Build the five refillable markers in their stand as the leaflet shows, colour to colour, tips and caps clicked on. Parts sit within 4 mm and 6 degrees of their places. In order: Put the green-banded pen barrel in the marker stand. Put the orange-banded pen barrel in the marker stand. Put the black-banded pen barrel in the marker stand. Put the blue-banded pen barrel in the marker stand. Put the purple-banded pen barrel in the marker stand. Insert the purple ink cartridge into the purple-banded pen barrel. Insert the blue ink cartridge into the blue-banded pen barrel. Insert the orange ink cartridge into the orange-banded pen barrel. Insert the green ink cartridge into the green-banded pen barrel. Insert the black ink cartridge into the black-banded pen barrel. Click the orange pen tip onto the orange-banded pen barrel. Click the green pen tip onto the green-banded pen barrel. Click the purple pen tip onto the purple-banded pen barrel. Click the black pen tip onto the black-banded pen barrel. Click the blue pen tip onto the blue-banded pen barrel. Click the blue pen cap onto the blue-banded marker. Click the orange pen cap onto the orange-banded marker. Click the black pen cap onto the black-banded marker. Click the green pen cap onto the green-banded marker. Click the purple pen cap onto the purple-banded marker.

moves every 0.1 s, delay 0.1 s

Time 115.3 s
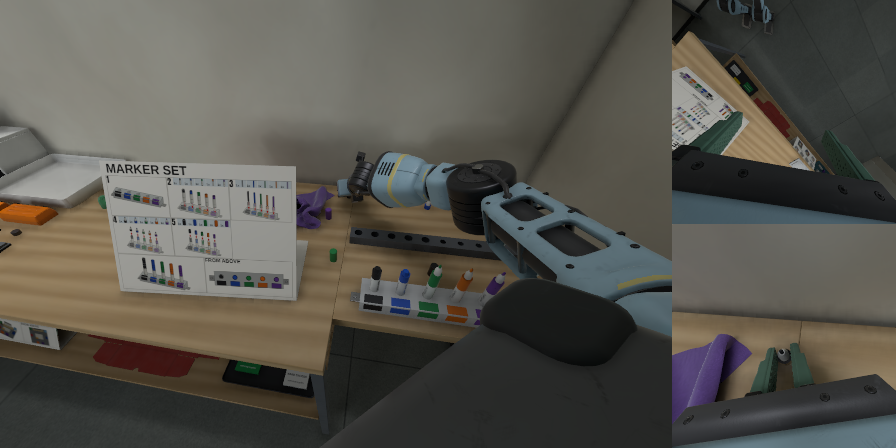C542 R512629429487571569598500518019e559561332 L375512256500600500415500448110e396484187 E469542

R501475489
R503476477500502500500e530476501
R504479466500505500500
R505483457500510500500
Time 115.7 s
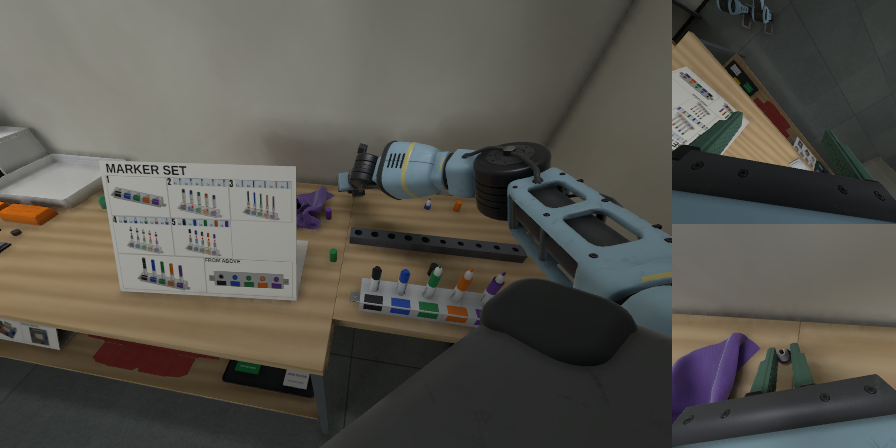C542 R513618421490570570599500515019e571552333 L375512256500600500415500448110e396484187 E469542

R506486452499513500500
R506488450499512501500
R506488449500511501500e518490496
R507489448500511500500e513490497
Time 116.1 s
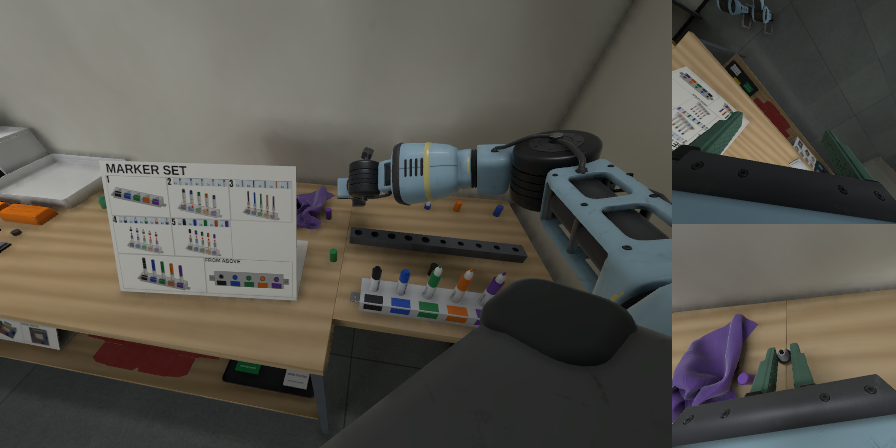C542 R516613399501570571600501498019e581547331 L375512256500600500415500448110e396484187 E469542

R506488448500511499500
R506490447499511499500
R506489447499511500500
R506489447499511500500e500497500
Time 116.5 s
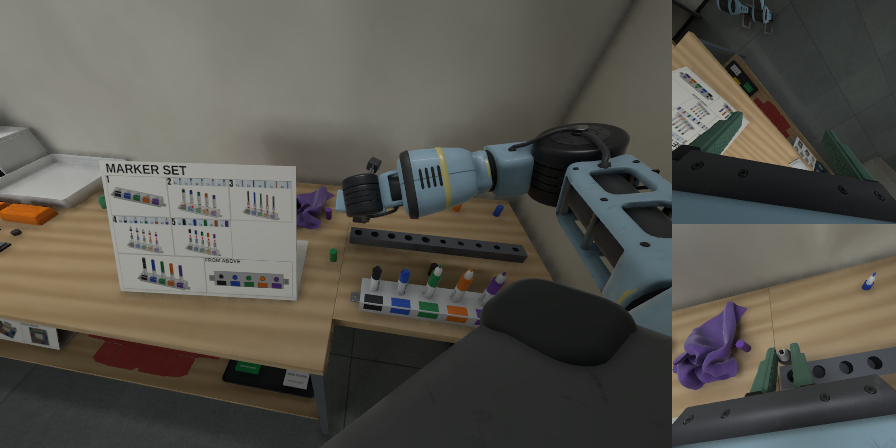C542 R518608380510570570599501485019e584545330 L375512256500600500415500448110e396484187 E469542

R506489447499511500500e494496501
R506489447500511500500e491496503
R506490447499512500500e487498504
R506490447499512500500e481491505
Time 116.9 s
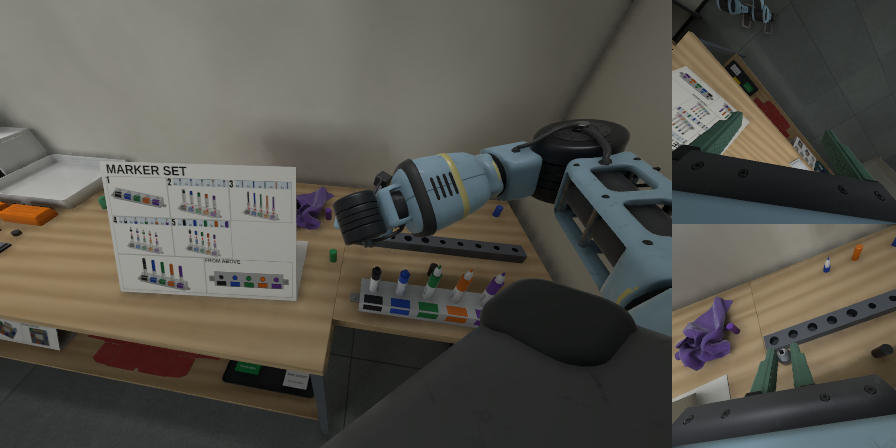C542 R520603357520571568595502470019e583544331 L374512256500600500415500448110e396484187 E469542

R505488448499512500500e475478505
R506492451499512499500e469474504
R505495459499510499500e470474502
R503502471e474481500
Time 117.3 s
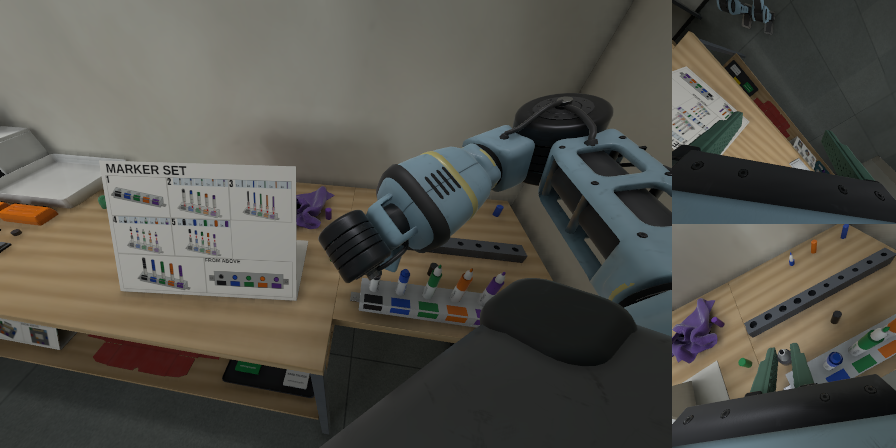C542 R523598335532571563588502453019e571535333 L374513256500600500415500448110e396484187 E469542

R502506483e481489499
R501505492
hold
hold
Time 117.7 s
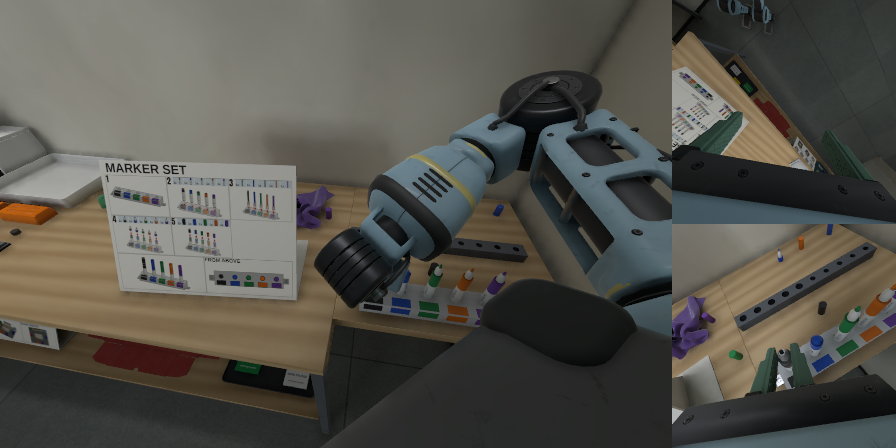C542 R524599330533571562588501452019e567531332 L375512256500600500415500448110e396484187 E469542

hold
R499504501500500499500
R498508503499500498500
R499511502
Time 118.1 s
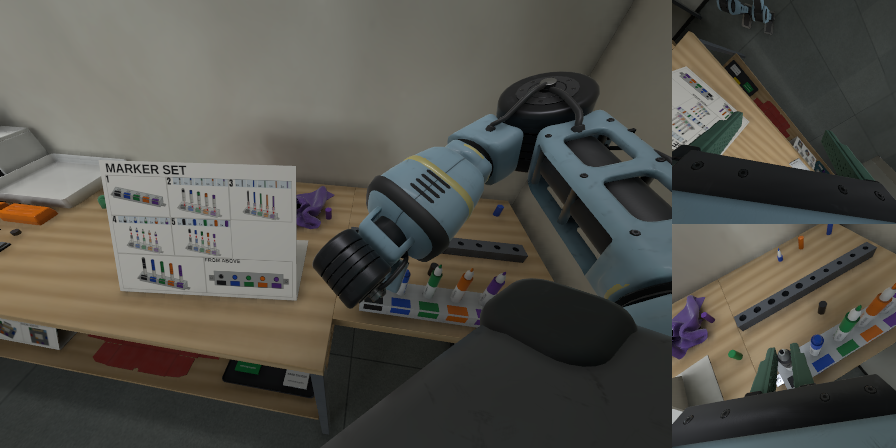C542 R523601330534571562588500452019e566532333 L375512256500600500415500448110e396484187 E469542

R500512501
R501512501
R501512502500500500500
hold
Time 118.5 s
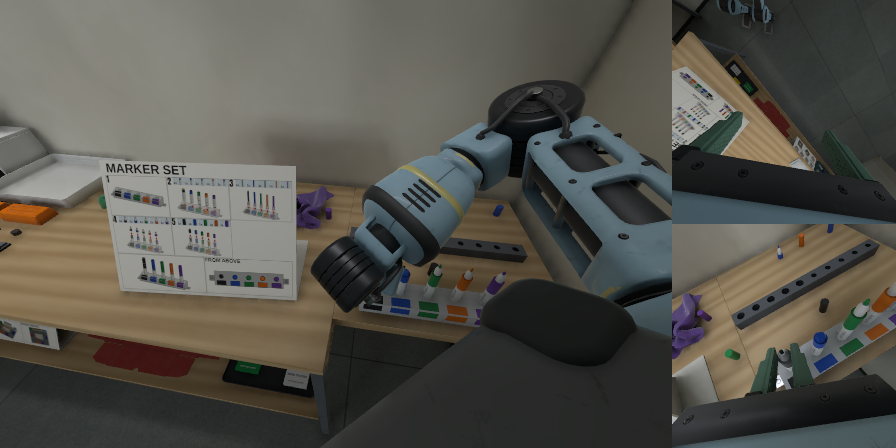C542 R523603332535570563588500452019e565534334 L375512256500600500415500448110e396484187 E469542

R501510501
R501501500
R501492499
R500491499
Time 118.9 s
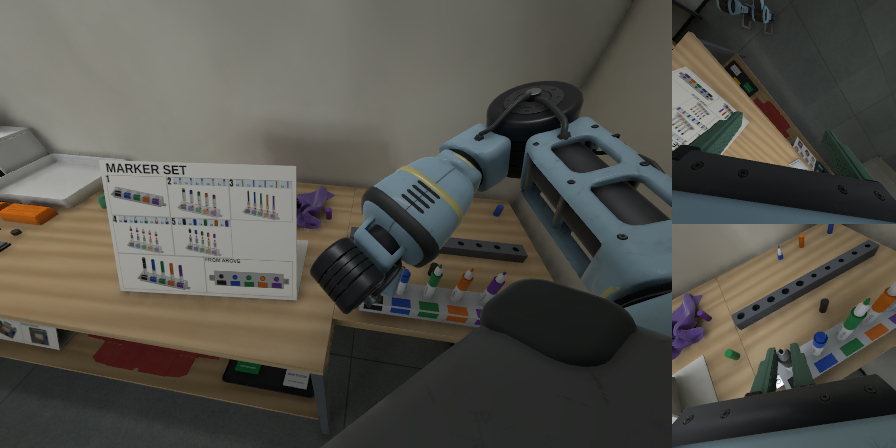C542 R523602331535571562588499452019e565533333 L375512256500600500415500448110e396484187 E469542

R500494498
hold
hold
hold
R500506500e498501500
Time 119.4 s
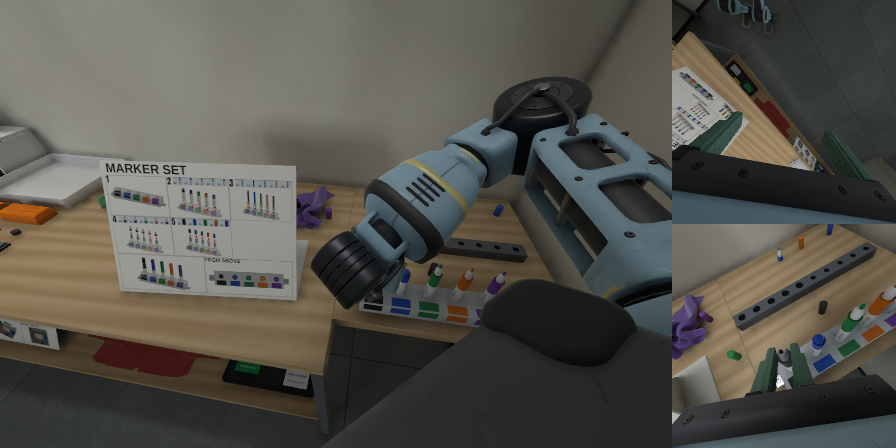C542 R523601331535570562588499452019e566533333 L375512256500600500415500448110e396484187 E469542

R500511500e495504500
R499509500
hold
R500503500
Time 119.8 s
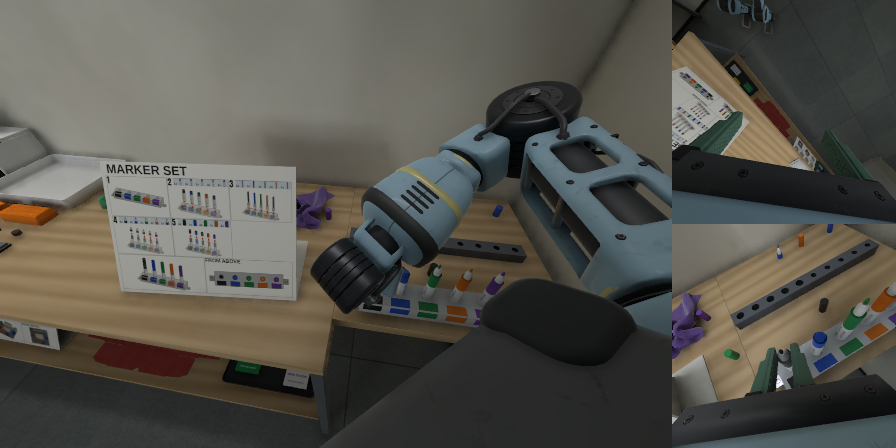C542 R523604331535570562588499452019e564534333 L374512256500600500415500448110e396484187 E469542

hold
R500503500499500500515
hold
hold
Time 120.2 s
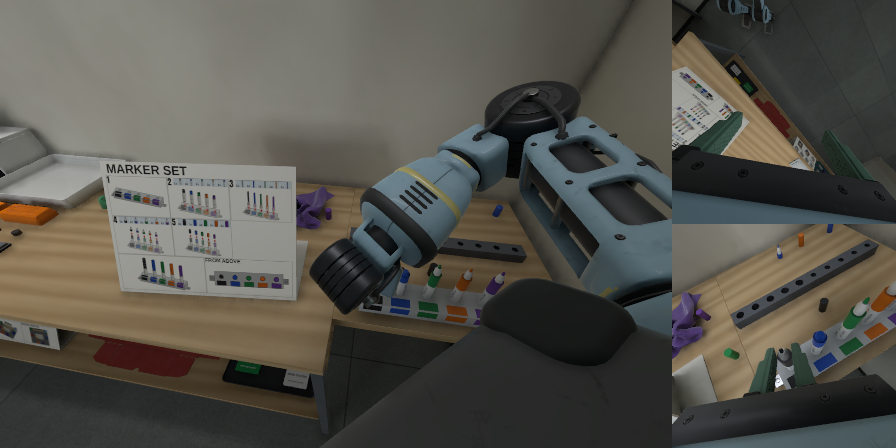C542 R523604331535570562588499452029e564534333 L374512256500600500415500448110e396484187 E469542

hold
R500498500
R500488500
R501477501e505478497
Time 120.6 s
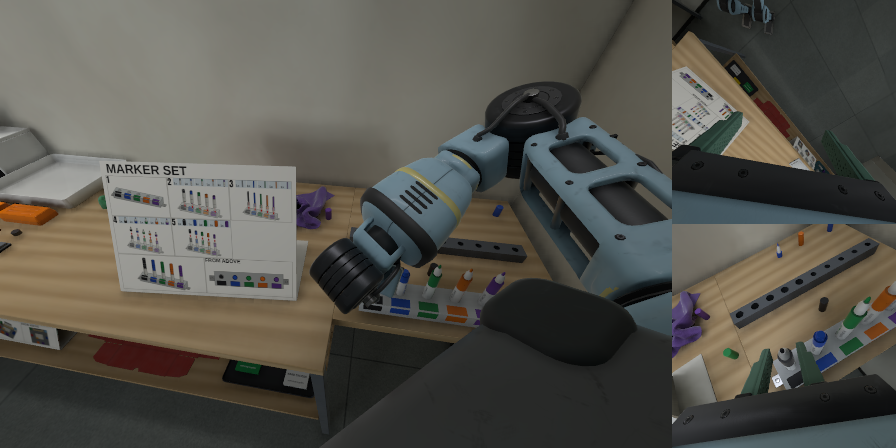C542 R523604331535571562588499452034e564534333 L374512256500600500415500448110e396484187 E469542

R504465505e510466492
R508460510e523468491
R515471522497500502500e542483490
R523488534494501504500e554497488
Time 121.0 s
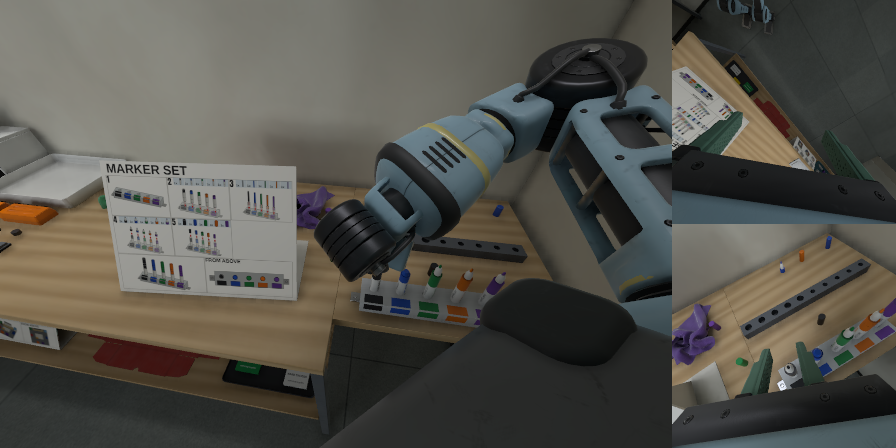C542 R526588336534572560588499452034e575522330 L375512256500600500415500448110e396484187 E469542

R527503541493501504500
R527511541493500504500
R527514541494500504500
R527515540494500504500
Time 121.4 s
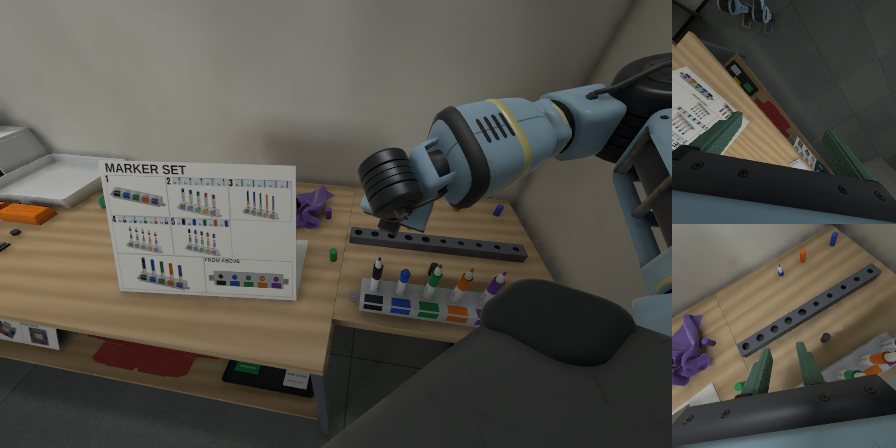C542 R538591353529580552587499451034e596527324 L375512256500600500415500448110e396484187 E469542

R528516541494500503500
R528516541494500503500
R527516541494500504500
R527515541494500504500
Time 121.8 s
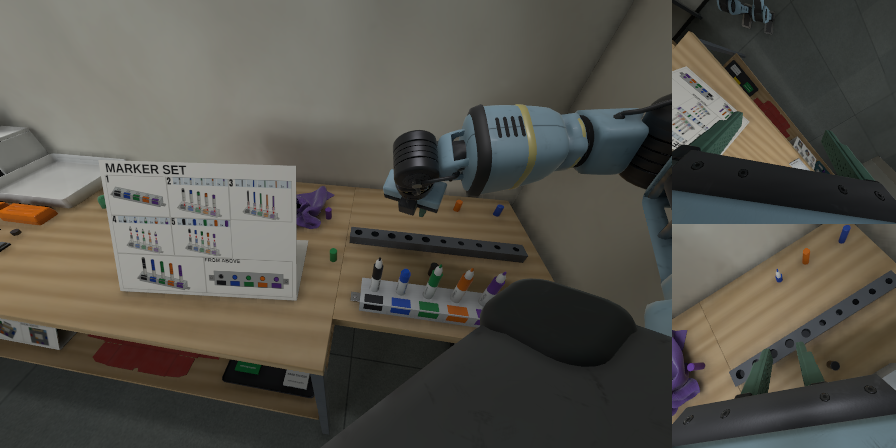C542 R550598370525586544587499451034e606534319 L375512256500600500415500448110e396484187 E469542

R527516540494500504500
R526516540494500504500e500503500
R526516541494500504500
R526515541494499504500
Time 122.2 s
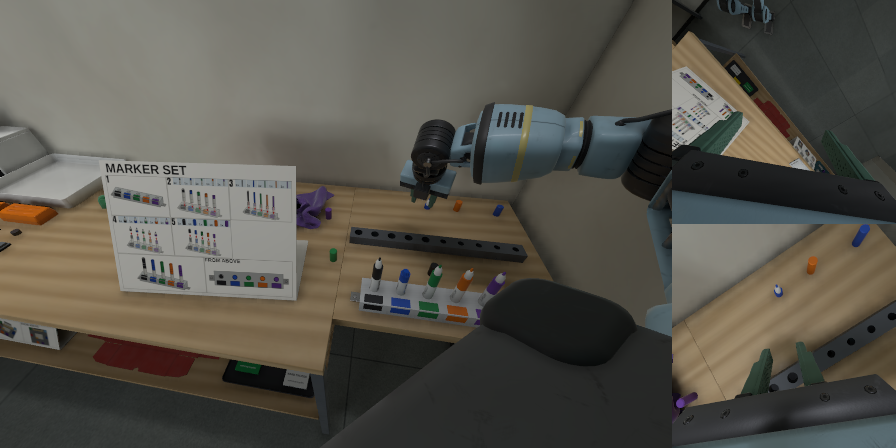C542 R561605388520591535587500451034e606536320 L375512256499600500415500448110e396484187 E469542

R526516540494500504500
R525515540494500504500
R523515537494500504500
R520516533494500503500
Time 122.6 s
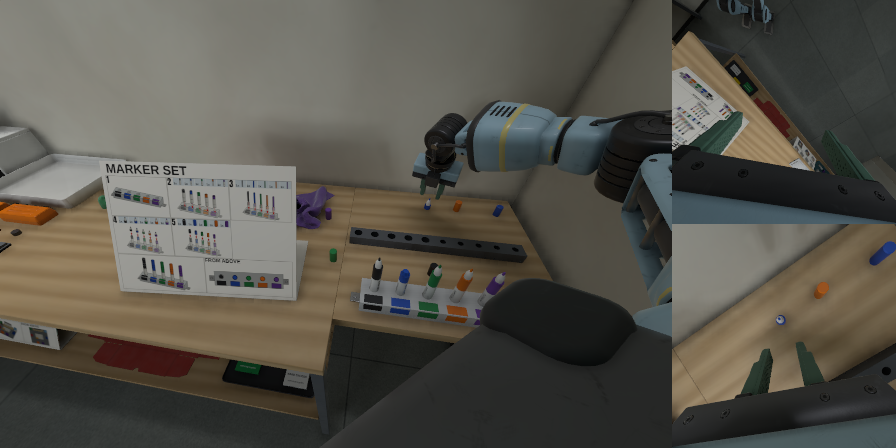C542 R572611403515595527587500451034e602539323 L375512256500600500415500448110e396484187 E469542

R515516525496500502500
R508515516
R503510508
hold
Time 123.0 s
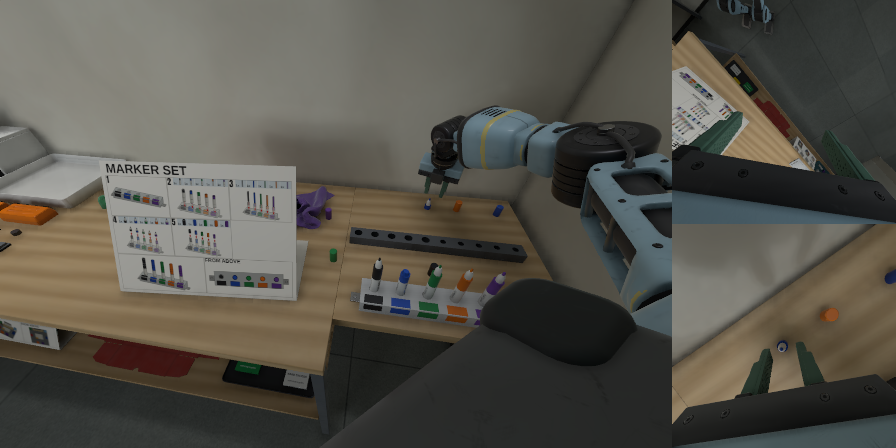C542 R578617412513597522587500451034e592544328 L375512256500600500415500448110e396484187 E469542

hold
hold
R498508500
R496516501500500501500
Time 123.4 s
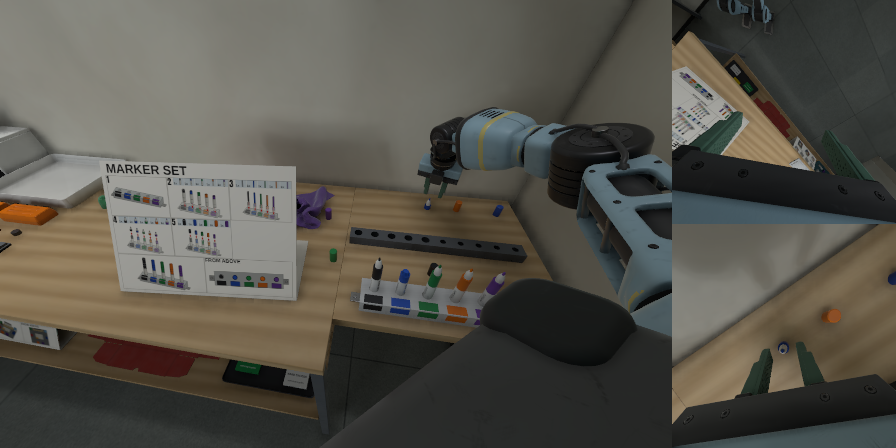C542 R577619413513596523587500451034e590545328 L375512256500600500415500448110e396484187 E469542

R496522501
R498525500
R499522500
R500516500
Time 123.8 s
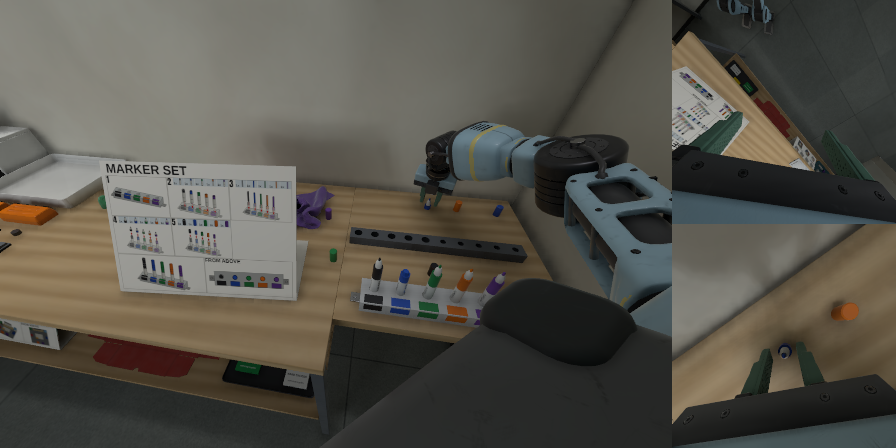C542 R577628413512597523587500451034e587550329 L375512256500600500415500448110e396484187 E469542

R500508500
hold
hold
hold
R500500500500500500466
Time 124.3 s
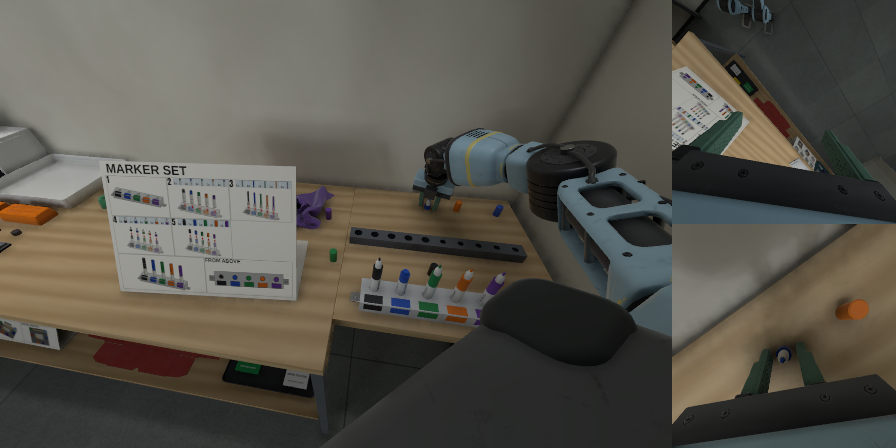C542 R577630413512597523587501451034e587552329 L375512256500600500415500448110e396484187 E469542

hold
hold
hold
R499494499
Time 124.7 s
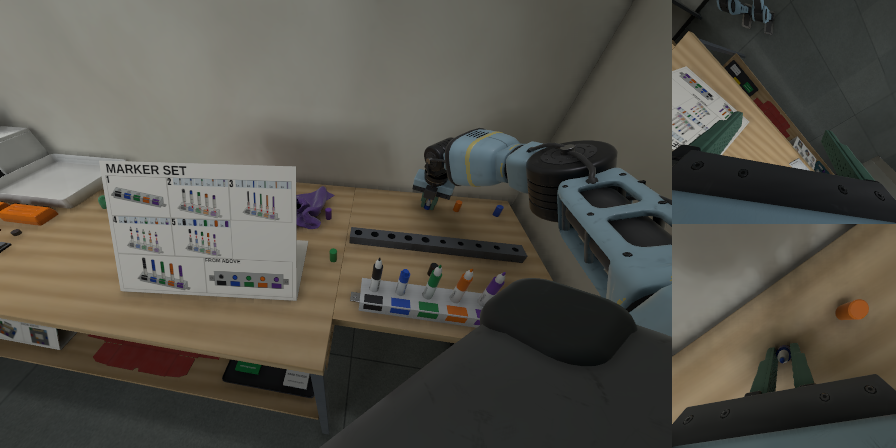C542 R577630413512597523587501451019e587552329 L375512256500600500415500448110e396484187 E469542

R498483498
R495475489e517479495
R489474475500502500500
R484476464499504500500
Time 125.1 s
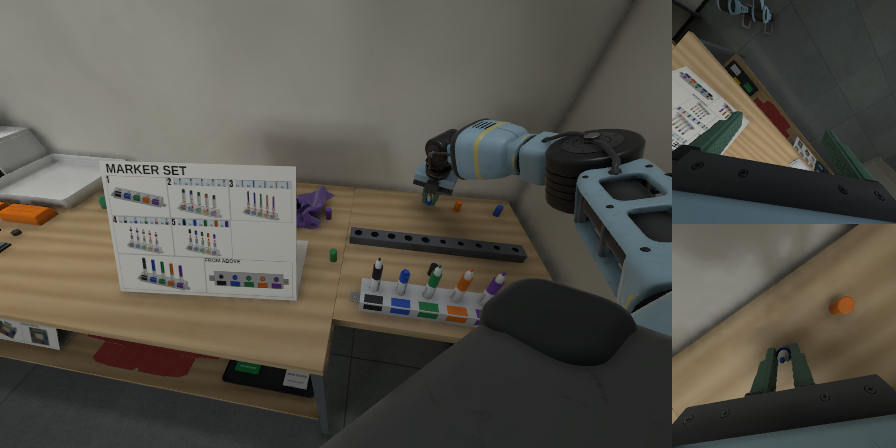C542 R574622408513596523587501450019e594544327 L374512256500600500415500448110e396484187 E469542

R481481457499505500500
R479484453499506500500
R478487451499507499500
R477487451499506499500
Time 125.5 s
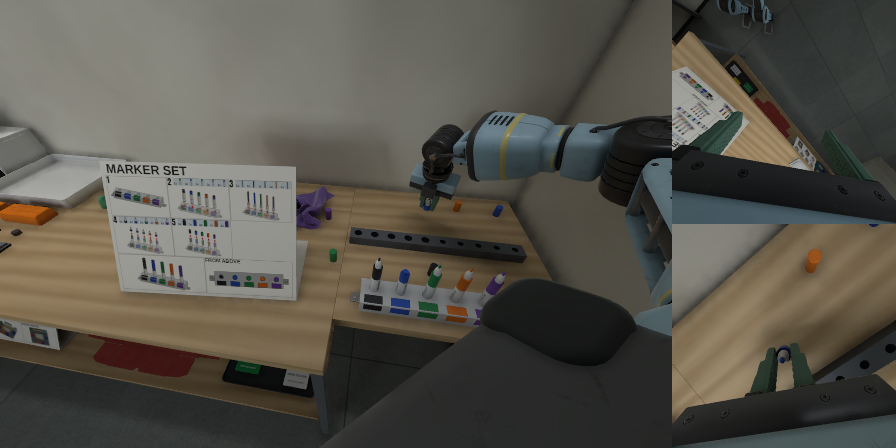C542 R565614388515596522582500443019e605539321 L374512256500600500415500448110e396484187 E469542

R477487451499506500500e513494491
R478487451499506500500e510494494
R478487451499506500500e506496495
R477488451499506500500e503497497
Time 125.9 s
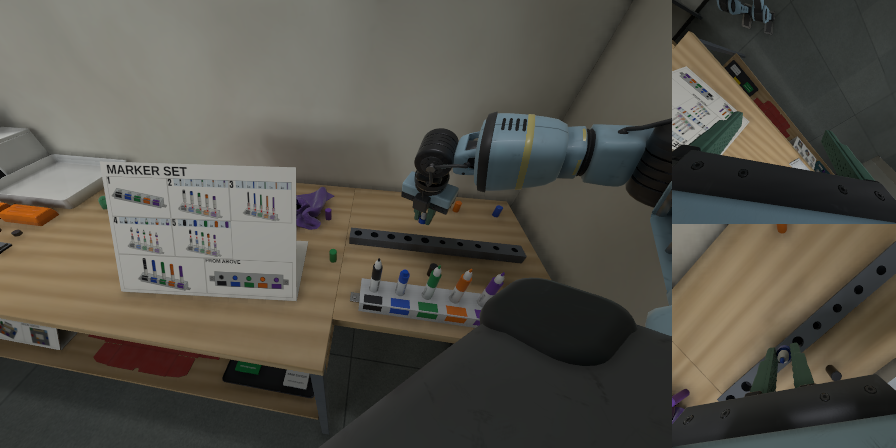C542 R557610370517596520578500437019e609538318 L374513256500600500415500448110e395484187 E469542

R477487452499506500500e498494499
R477488451499506500500
R477488451499506500500
R477487452499506500500
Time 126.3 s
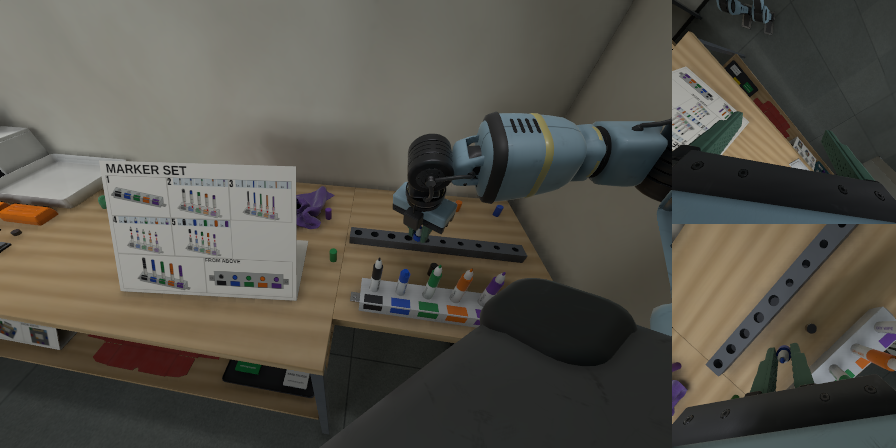C542 R546603347518596519571500430019e609535318 L374512256500600500415500448110e396484187 E469542

R478489452499507499500
R481492458499506499500e481488510
R486500471499503500500
R491505483
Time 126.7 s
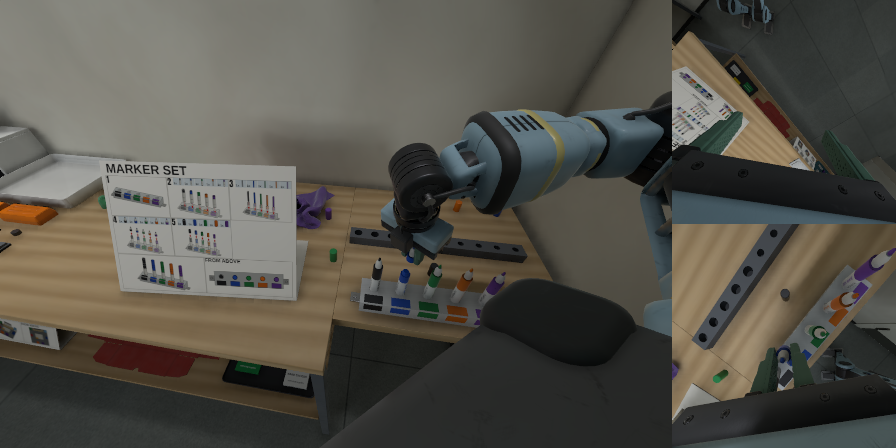C542 R538599330520596517566499425019e603531321 L375512256500600500415500448110e396484187 E469542

R496504492
hold
hold
R499504500
R498508499
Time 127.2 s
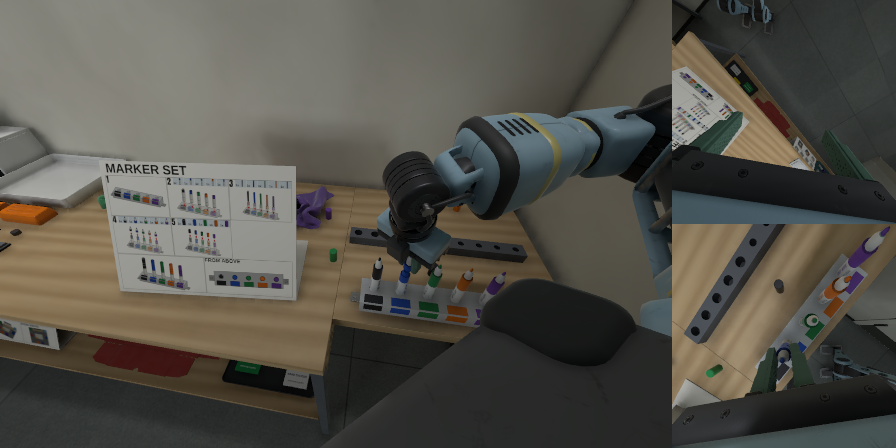C542 R537600328520597516566499425019e601531322 L375512256500600500415500448110e396484187 E469542

R498511499
R499512500
R500513500
R501512501
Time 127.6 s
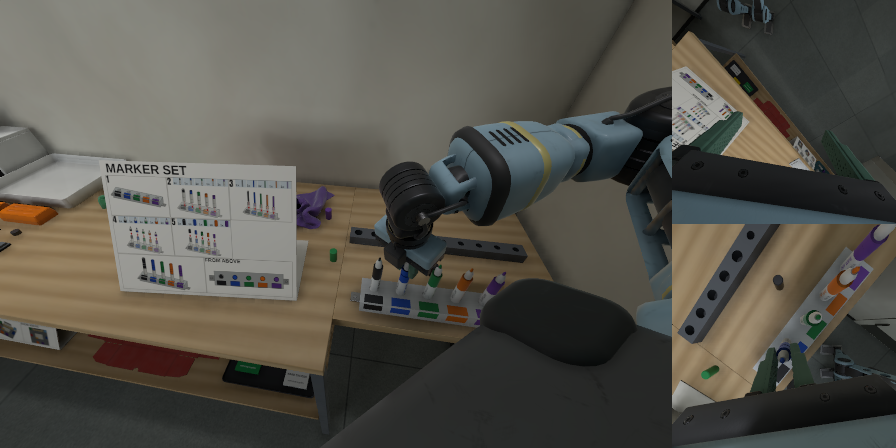C542 R537605327520597516566499425019e600532323 L375512256500600500415500448110e396484187 E469542

R502513500
R501510501
R501500500
R501490500
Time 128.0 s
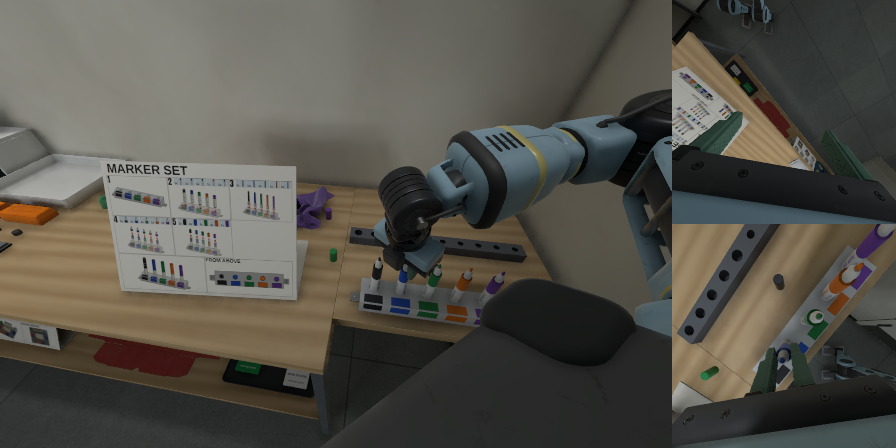C542 R536605328521596517566499425019e600533324 L375512256500600500415500448110e396484187 E469542

R500489500
hold
hold
R500499500
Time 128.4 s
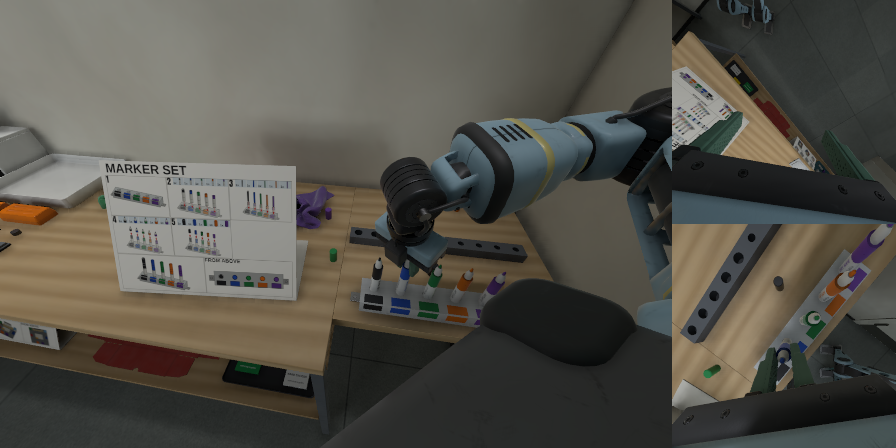C542 R537602327520597516566499425019e600532323 L375512256500600500415500448110e396484187 E469542

R500500500e498497500
R500506500e497499501
R500511500e496503502
R500509500e498503501
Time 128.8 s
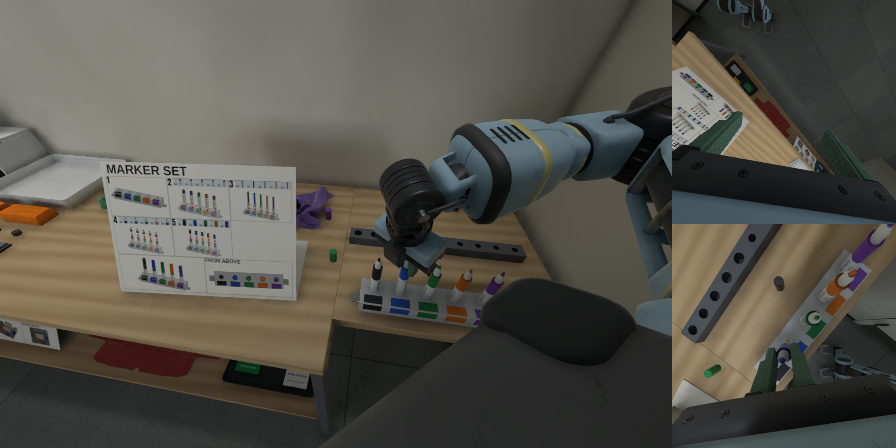C542 R536604328520597517566499425019e600532323 L374513256499600500415500448110e395484187 E469542

hold
R500501499
hold
R500501500500500500515
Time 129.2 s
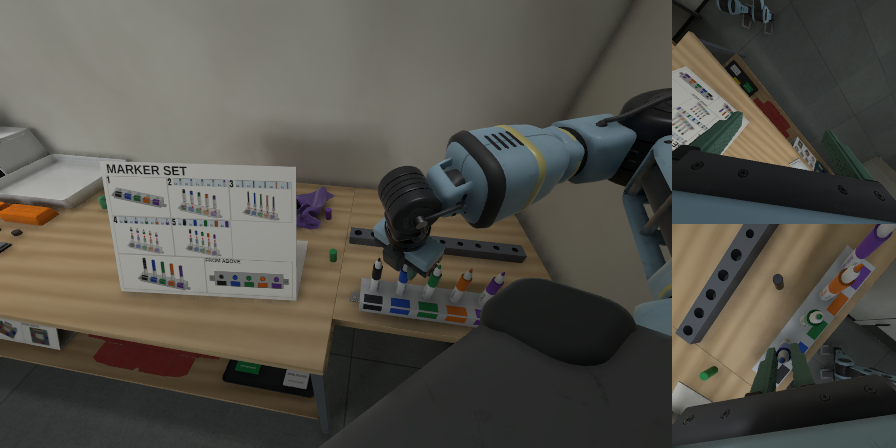C542 R536606328520596517566499425019e599533323 L374513256500600500415500448110e396484187 E469542

hold
hold
hold
R500498500
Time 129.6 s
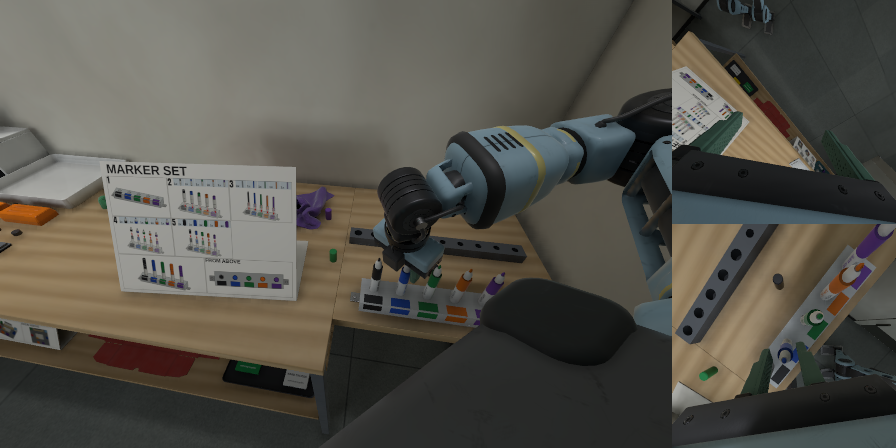C542 R536606328521596517566499425034e599533323 L374513256500600500415500448110e396484187 E469542

R500489500
R500477501
R502463503
R504456508
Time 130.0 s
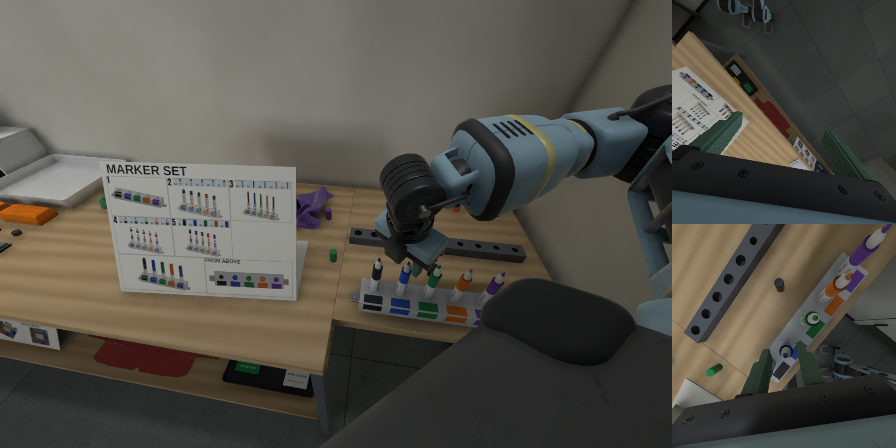C542 R537597328520596517566499425034e601530322 L374513256500600500415500448110e396484187 E469542

R508462522500499500500
R513474536500498500500e512496491
R516490545499497500500e511501493
R517503549500496500500e508506496
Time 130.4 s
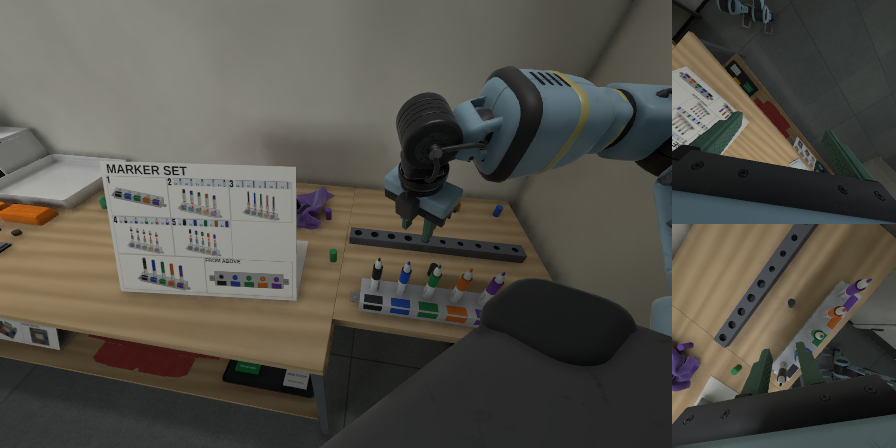C542 R541585341519597516568499427034e606528318 L374512256500600500415500448110e396484187 E469542

R517511550501496500500e504509499
R518514550501496499500e501508501
R519514549500496499500e499506502
R519513549501496500500e498503502
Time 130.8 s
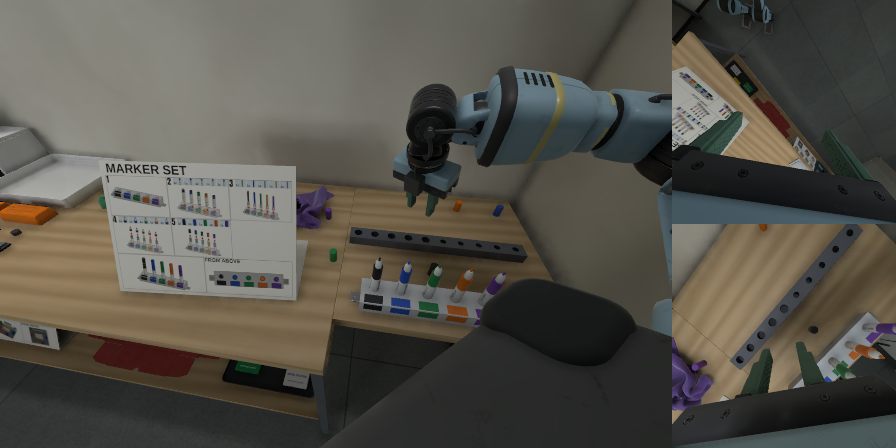C542 R548589360519597517572498430034e608531318 L375512256500600500415500448110e396484187 E469542

R523514547501496500500
R526514545501496500500
R530515542501496500500
R534516539501496500500
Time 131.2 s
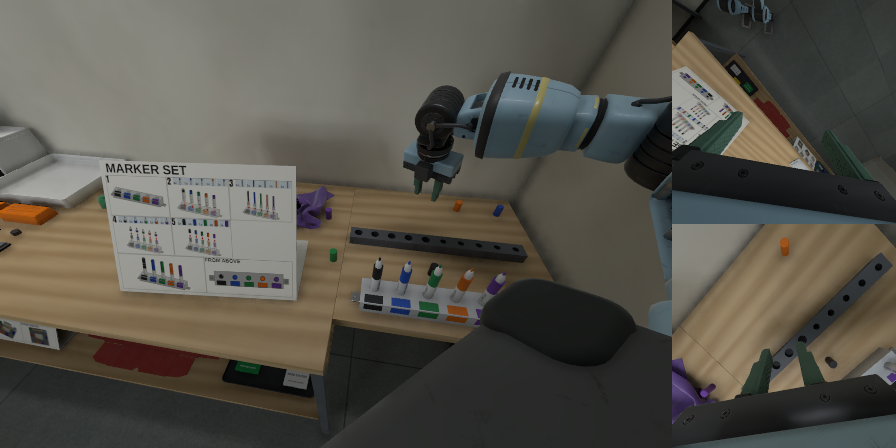C542 R558594379517597518575499434034e607532319 L375512256500600500415500448110e396484187 E469542

R539516534501495500500
R542515530501495500500
R545515525501496500500e507507496
R547515521501496500500e508505495
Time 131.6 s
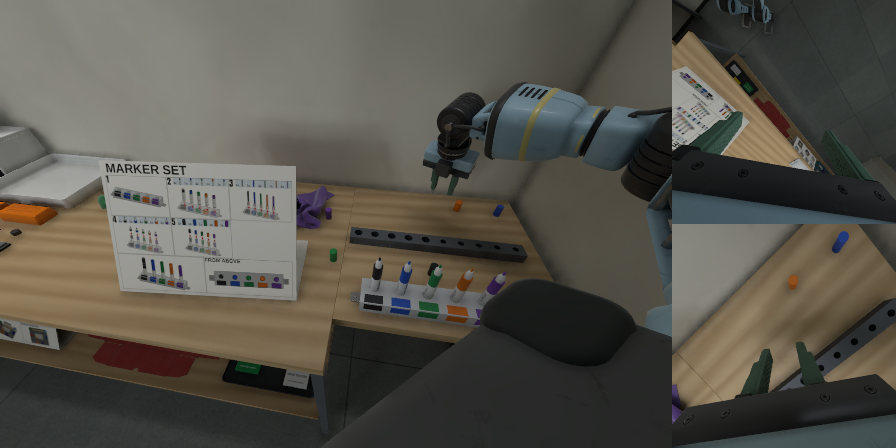C542 R575601393516597520580499440034e608536319 L375512256500600500415500448110e396484187 E469542

R549515516501496500500
R550515511500496500500
R551513509500497500500
R551512508501497500500
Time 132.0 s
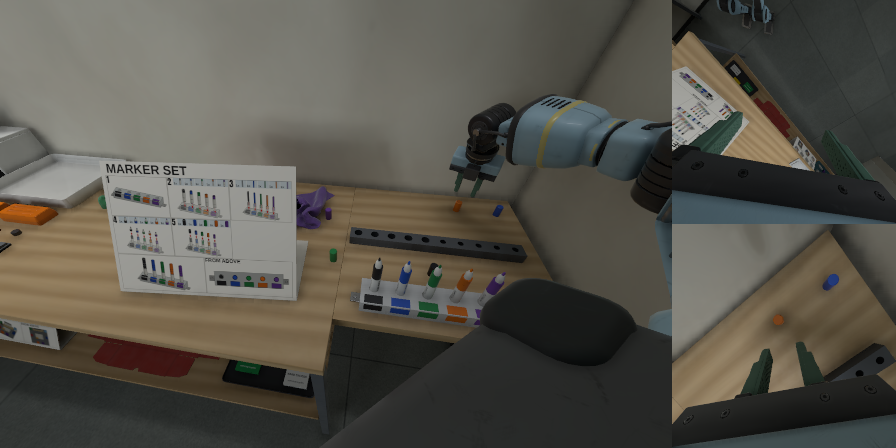C542 R599608400514597520583500445034e612541316 L374512256500600500415500448110e396484187 E469542

R552513507501496500500
R551513506500496500500
R549513506500496500500
R544514506501496500500
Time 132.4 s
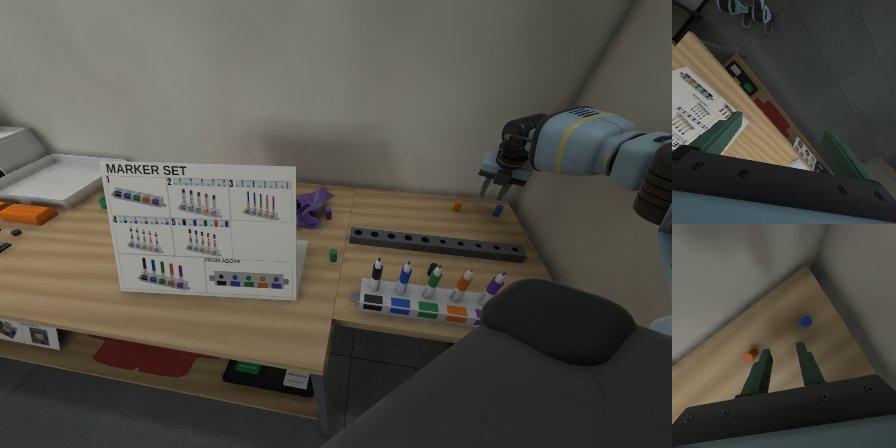C542 R621613403512597521586500450034e613544316 L374512256500600500415500448110e396484187 E469542

R533514505
R519514503
R508509501500500499500
hold
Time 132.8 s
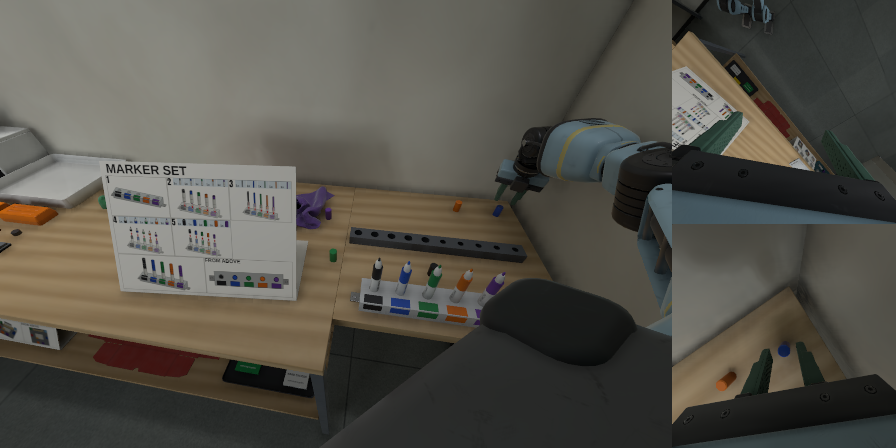C542 R631619404512597522587500451034e609548318 L374512256500600500415500448110e396484187 E469542

hold
R498510500
R496521500
R496525500
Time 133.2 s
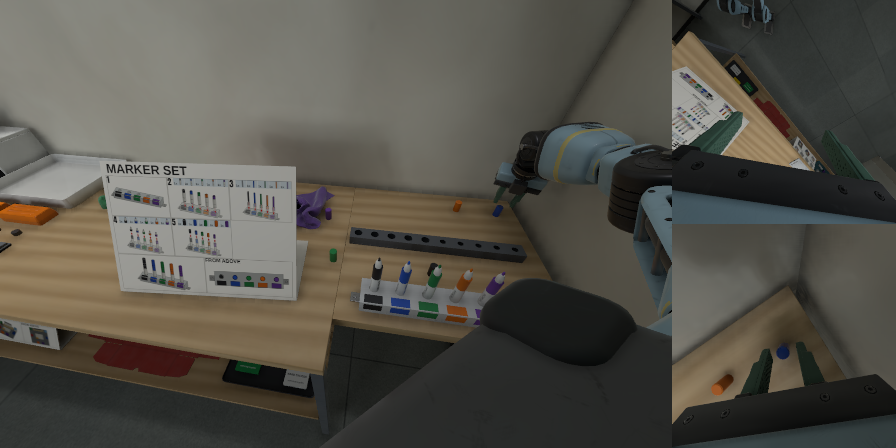C542 R630623404513597522587500451034e608550319 L374512256500600500415500448110e396484187 E469542

R498521500
R499513500
hold
hold
